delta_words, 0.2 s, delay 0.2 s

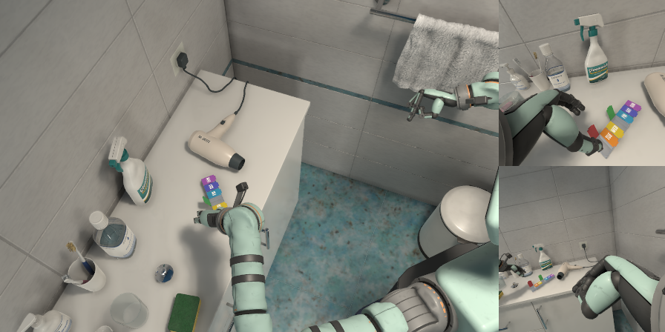R 354 934 657, -69 51 -51, -64 -10 76, 0, tips 18 37 68, 15 38 104, 5 37 63. L -152 1060 461, 8 87 50, 99 -12 6, 56, tips 13 -5 105, 18 -74 106, 3 -74 105. Camera 1195, -5 87 49, 100 6 0

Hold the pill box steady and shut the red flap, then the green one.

R near 1 tipaway 0t500501500i500501501m500500500 L left 13 down 4 away 27 tipnear 7 ccw 4 tipleft 2t500500500i500500500m500500500
